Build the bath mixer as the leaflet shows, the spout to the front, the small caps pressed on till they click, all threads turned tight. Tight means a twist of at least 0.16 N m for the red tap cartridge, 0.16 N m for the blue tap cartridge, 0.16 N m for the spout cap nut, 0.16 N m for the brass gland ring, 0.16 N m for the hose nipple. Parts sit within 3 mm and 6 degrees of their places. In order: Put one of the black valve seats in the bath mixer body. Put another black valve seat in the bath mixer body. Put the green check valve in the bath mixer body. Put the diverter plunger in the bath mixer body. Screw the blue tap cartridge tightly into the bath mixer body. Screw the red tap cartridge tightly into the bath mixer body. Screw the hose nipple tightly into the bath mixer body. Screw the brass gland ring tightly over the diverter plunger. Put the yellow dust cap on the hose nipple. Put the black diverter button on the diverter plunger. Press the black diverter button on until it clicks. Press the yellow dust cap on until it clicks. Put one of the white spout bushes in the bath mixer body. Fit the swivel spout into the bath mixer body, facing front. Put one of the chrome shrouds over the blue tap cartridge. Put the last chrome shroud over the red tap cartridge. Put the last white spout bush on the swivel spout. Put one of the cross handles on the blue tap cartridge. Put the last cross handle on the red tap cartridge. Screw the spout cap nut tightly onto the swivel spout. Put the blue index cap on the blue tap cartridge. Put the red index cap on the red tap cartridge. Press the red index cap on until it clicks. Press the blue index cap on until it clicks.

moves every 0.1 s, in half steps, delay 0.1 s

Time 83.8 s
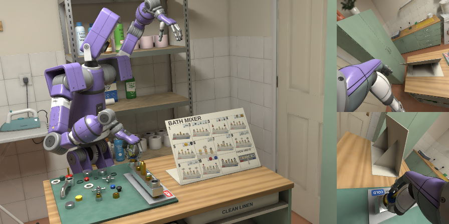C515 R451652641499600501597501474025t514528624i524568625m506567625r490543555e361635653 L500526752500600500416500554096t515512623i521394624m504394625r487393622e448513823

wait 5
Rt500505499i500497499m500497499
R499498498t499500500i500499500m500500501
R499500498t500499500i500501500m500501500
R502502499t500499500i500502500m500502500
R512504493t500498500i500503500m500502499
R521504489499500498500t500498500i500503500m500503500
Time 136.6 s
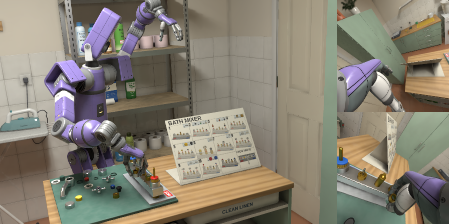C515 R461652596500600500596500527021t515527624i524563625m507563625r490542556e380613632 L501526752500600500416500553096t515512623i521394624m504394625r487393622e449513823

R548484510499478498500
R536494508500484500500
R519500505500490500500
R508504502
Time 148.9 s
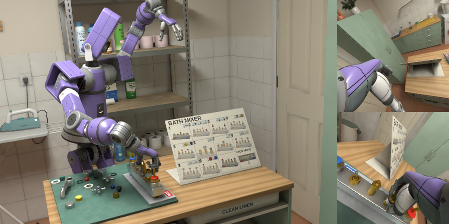C515 R472654599500600500590500544027t515523625i524564625m506565625r490541566e397606633 L501526752500600500416500553096t515512623i521394624m504394625r487393622e449513823

Rt500505499i500498499m500499499r500500499
Rt501513497i499494498m500496497r500500498
Rt502521494i498489497m500492495r500500497
R499500498500502500500t502524492i498487496m499488495r500500497
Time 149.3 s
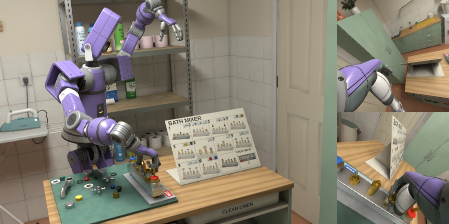C515 R472654599500600500590500544022t515527624i524563625m506563625r490541565e397606633 L501526752500600500416500554096t515512623i521394624m504394625r487393622e449513823

Rr500500497
Ri498486495m499488495r500500497
Rt502522493r500500497
R500500500500502500500r500500497
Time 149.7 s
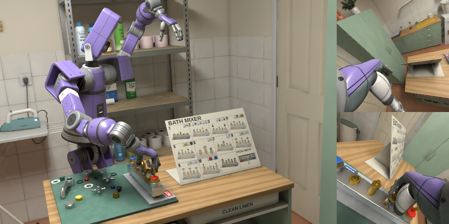C515 R472654599500600500590500543020t515528623i524563625m505562625r490541561e397606633 L501526752500600500416500554096t515512623i521394624m504394625r487393622e449513823

R500500500500516500500r500500497
R499500498500532500500
R499500498500538500500r500501498
R499500498500540500500
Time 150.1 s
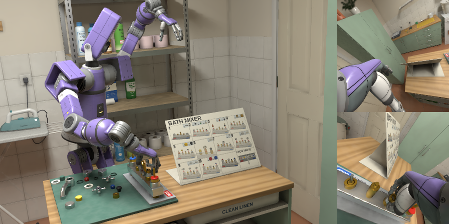C515 R472654599500600500596500528020t515528624i524562625m505562625r490541558e393609634 L501526752500600500416500554096t515512623i521394624m504394625r487393622e449513823

R500500500500538500500
R500500500500538500500r499501499
R500500500500540500500
R499500498500540500500
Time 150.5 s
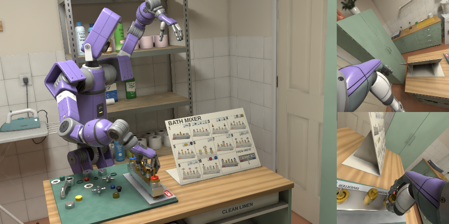C515 R472654599500600500600500499020t515528624i524562625m505562625r490542557e387614635 L501526752500600500416500554096t515512623i521394624m504394625r487393622e449513823

R498500501500538500500
R500500500500538500500
R500500500500540500500
R498500501500538500500
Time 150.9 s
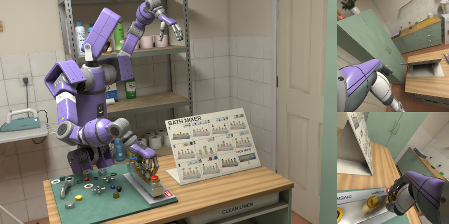C515 R472654599500600500595500470019t515528624i524562625m505562625r489542556e383618636 L501526752500600500416500554096t515512623i521394624m504394625r487393622e449513823

R500500500500538500500
R500500500500536500500
R500500500500524500500
hold
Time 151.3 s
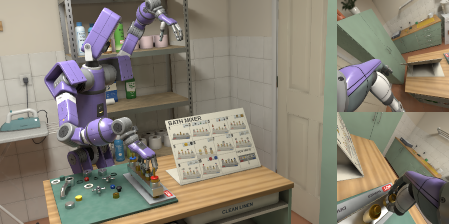C515 R472654599500600500584500445019t515528624i524562625m505562625r489542556e383621639 L501526752500600500416500554096t515512623i521394624m504394625r487393622e449513823

hold
R500500500500496500500t501517495i498490497m500492497
R500500500500492500500t500506499i499497499m500497499
R500500500498488501500t500499500i500501500m500501500
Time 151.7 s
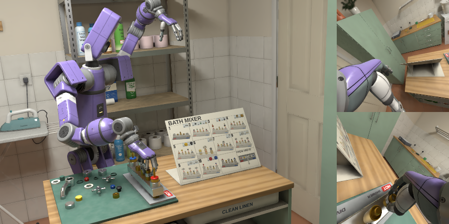C515 R472654599500600500584500445020t515528624i524562625m505562625r489542556e384621639 L501526752500600500416500554096t515512623i521394624m504394625r487393622e449513823

R500500500500486500500t500499500i500501500m500501500
R498500501500484500500t500498500i500502500m500502500
R500500500500482500500t499498500i500502500m500502500
R513502502500476500500t500497500i500503500m500503500
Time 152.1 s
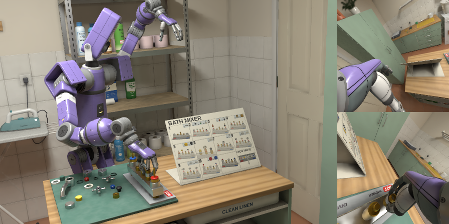C515 R472654599500600500589500455024t515525624i524565625m505564625r489542556e383620638 L501526752500600500416500554096t515512623i521394624m504394625r487393622e449513823

R523502507500468500500t500499500m500503500
R529502524501464502500i500503500m500503500r500499501
R524500539500468500500
R480500536500478500500t501507499i500501500
